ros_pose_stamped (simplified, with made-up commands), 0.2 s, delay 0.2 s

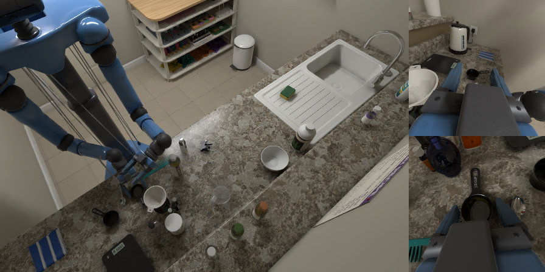R 547 -17 25, 77 -2 -64, -3 -100 0, 86. L 568 4 240, 16 -97 -18, -99 -17 0, 66. Base. Camera 1103 79 1215, -43 28 -86, 61 79 -4
right_pose: {position: {x: 0.5469, y: -0.0169, z: 0.0249}, orientation: {x: 0.906, y: -0.012, z: 0.424, w: 0.006}}
right_gripper: {position: 0.0861}
left_pose: {position: {x: 0.5685, y: 0.0040, z: 0.2402}, orientation: {x: 0.587, y: -0.495, z: 0.488, w: 0.415}}
left_gripper: {position: 0.0663}
base: {forward: 0.0000, left: 0.0000, turn_left: 0.000}

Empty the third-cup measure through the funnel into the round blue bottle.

right_pose: {position: {x: 0.5467, y: -0.0168, z: 0.0245}, orientation: {x: 0.905, y: -0.012, z: 0.424, w: 0.006}}
right_gripper: {position: 0.0801}
